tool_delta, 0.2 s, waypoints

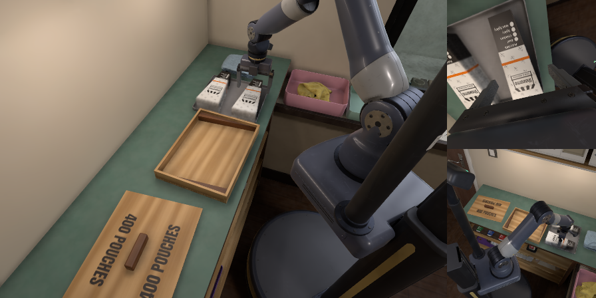R 132 619 903, 1 100 0, 95 -1 -32, 110. Base. Camera 1493, 1 74 67, 100 -2 0

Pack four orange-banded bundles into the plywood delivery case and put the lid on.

R499497509500500500480 B500500500
